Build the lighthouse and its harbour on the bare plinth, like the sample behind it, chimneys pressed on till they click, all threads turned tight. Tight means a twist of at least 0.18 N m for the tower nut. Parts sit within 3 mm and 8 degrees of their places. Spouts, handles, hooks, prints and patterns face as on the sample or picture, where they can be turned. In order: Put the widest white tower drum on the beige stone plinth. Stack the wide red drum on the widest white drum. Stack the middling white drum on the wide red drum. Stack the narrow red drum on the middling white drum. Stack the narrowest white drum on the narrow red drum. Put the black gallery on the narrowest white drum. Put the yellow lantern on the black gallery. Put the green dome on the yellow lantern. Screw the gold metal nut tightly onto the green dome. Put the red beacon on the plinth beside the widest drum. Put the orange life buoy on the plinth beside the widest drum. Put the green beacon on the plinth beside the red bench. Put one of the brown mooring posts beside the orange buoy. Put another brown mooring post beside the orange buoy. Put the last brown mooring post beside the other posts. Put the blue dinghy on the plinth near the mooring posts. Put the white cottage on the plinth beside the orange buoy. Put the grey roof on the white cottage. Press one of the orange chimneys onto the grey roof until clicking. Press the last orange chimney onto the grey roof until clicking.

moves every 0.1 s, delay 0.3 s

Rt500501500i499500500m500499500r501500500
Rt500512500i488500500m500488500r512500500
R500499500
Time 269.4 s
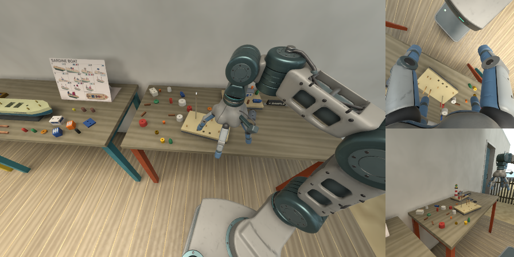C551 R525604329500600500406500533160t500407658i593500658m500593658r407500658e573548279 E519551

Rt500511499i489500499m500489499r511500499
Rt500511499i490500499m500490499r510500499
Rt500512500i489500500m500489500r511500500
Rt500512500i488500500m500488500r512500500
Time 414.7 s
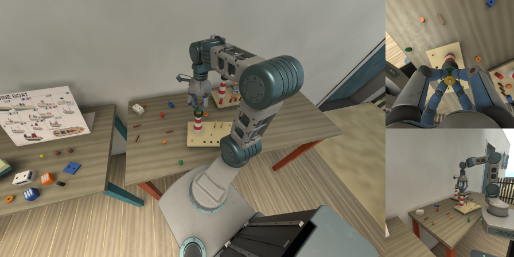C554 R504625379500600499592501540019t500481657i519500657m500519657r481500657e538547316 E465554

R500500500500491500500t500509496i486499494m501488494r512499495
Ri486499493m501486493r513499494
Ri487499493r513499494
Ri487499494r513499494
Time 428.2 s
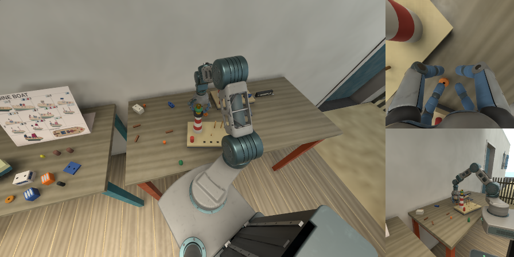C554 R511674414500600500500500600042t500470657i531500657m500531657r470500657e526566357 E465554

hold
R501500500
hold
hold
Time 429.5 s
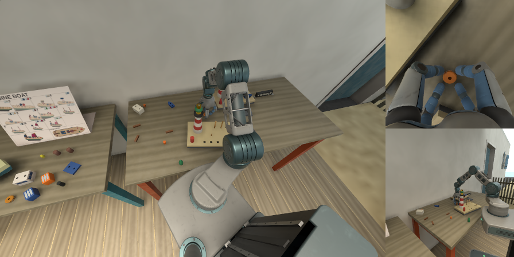C554 R520684417500600500500500600042t500470657i531500657m500531657r470500657e531572363 E465554

Rr500500501
Rt500501500i496500499m500497499r503500499
Rt500505498i491500497m500491497r509500497
Rt500506498i490500497m500490497r510500497
Rt500504498i495500498m500494498r506500498
Rt500501500i498500500m500498500r502500500
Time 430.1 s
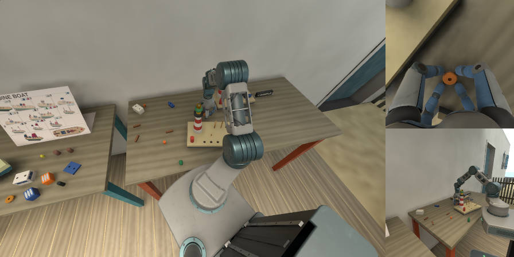C554 R520685417500600500500500600040t500470657i529500657m500529657r471500657e531573364 E465554

Rt500499501i501500501m500501501r499500501
hold
hold
Rt500500501i499500500m500499500r501500500
hold
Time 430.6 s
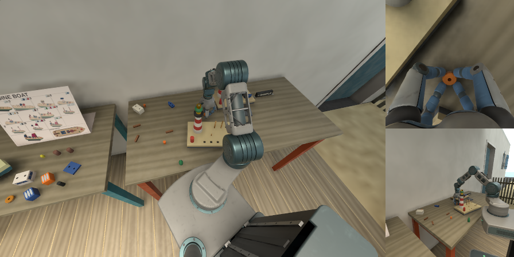C554 R520685418500600500500500600032t500474656i525500656m500525656r475500656e531573364 E465554

hold
hold
Rt500501500i498500500m500498500r502500500
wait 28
R500489500
R500474500
R501458499i498500499m500498499r502500499
R504449496e508480477
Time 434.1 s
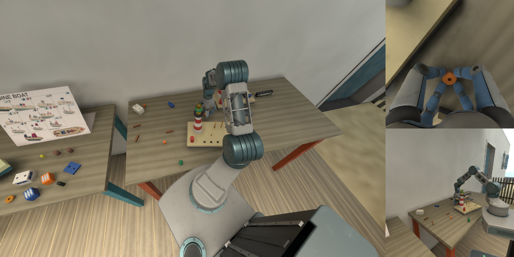C554 R520684417500600500500500600031t500474657i525500657m500525657r475500657e531572363 E465554

R514448489
R526454479
R536469469
R540484461
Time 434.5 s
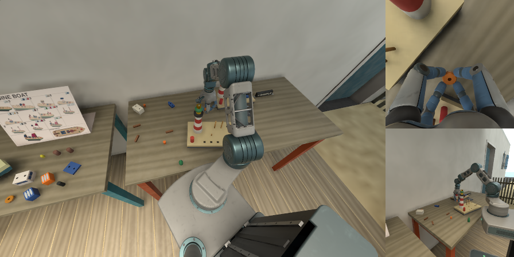C554 R521669417500600500500500600031t500474657i525500657m500524656r475500657e533565356 E465554

R532491452
R518493445
R497493443
R480495445
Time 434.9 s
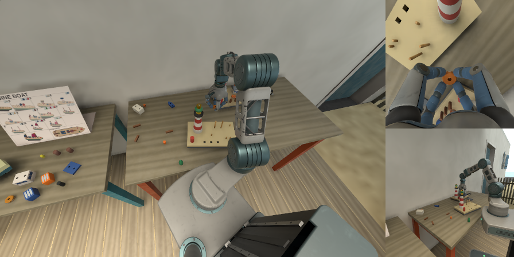C554 R534654404500600501500499600031t500474657i525500656m500524656r475500657e542556340 E465554

R470506452
R469518460
R478530474
R489536487
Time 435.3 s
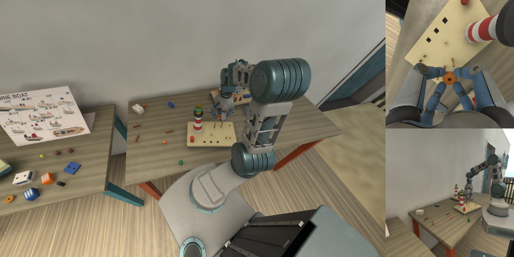C554 R535651380500600501500499600031t500474657i525500656m500524656r475500657e545549319 E465554

R496533495e494508519
R499524499
R500512499i498499499r502499499
Ri498499499r502499499
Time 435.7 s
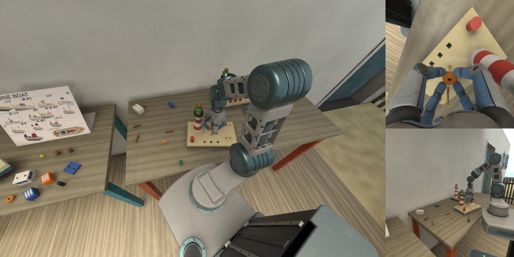C554 R526663368500600500500500600031t500474657i525500656m500524656r475500656e542548318 E465554

Ri498499499r502499499
Ri498499499r502499499
Ri498499499r502499499
Ri498499499r502499499
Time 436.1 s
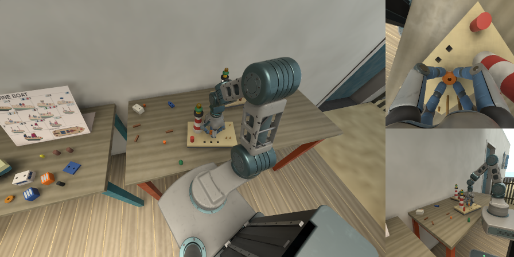C554 R525669368500600500500500600031t500474657i525500656m500524656r475500656e541550322 E465554

Ri498499499r502499499
Ri498499500r502499500
R500501500i498499500r502499500
R500503500i498499499r502499499
R500505501499500500500i498499499r502499499
R500505501i498499499r502499499
R500505500i498499499r502499499
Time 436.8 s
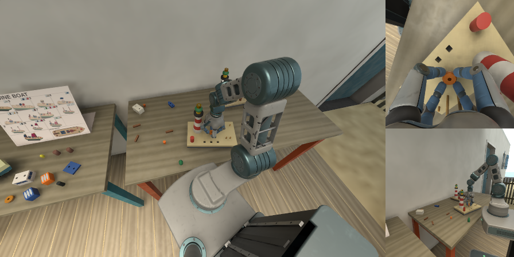C554 R525669368500600500500500600031t500474657i525500657m500524656r475500657e541550323 E465554

R500505499i498499499r502499499
R500505500i498499499r502499499
R500505500i498499499r502499499
R500505500i498499500r502499500
